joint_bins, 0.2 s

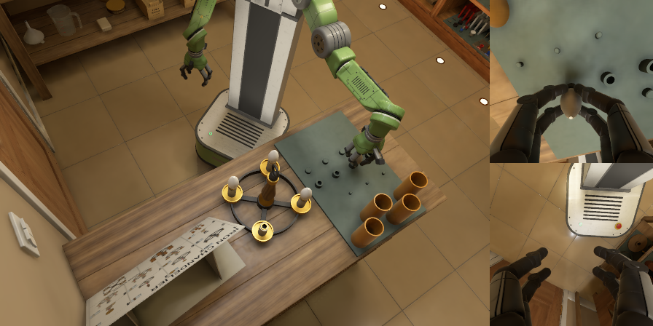R joints -9 -30 -11 105 159 76 73, 172 -184 702, 0 0 -100, -8 100 0, 70, tips 18 -43 147, 18 43 147, -18 43 147, -18 -43 147. L joints 53 -4 59 41 140 117 -143, 351 563 921, 0 0 -100, 64 -77 0, 7, tips 19 11 146, 18 -12 146, -18 -15 146, -18 14 147. Torso joints 828. Base. Camera 1132 437 2029, -45 -16 -88, -46 88 8

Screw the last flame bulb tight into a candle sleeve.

128 128 128 128 128 128 128 142 128 128 128 128 128 128 128 128 128 128 128 128 128 125 139 128 121 141 122 0 128 128 128 128 128 128 128 128 128 128 128 128 128 128 128 128
